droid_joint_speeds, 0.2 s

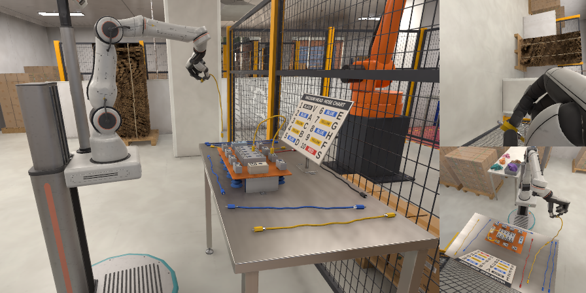R joints -12 3 93 -104 -82 67, 584 287 1317, 57 34 -75, -51 86 0, 0, tips 27 53 155, 26 81 157, 9 65 89, -14 61 79, -31 60 72. Torso joints 588. Base. Camera 181 -1219 1368, 30 91 -28, 95 -31 -1

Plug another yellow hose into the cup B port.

[0.00, 0.00, 0.00, 0.00, 0.00, 0.00, 1.00, 0.000, 0.000, 0.000, 0.000, 0.000, 0.000, 0.000, 0.000, 0.000, 0.000, 0.000, 0.000, 0.000, 0.000, 0.000, 0.000, 0.188, -0.098, 0.00]
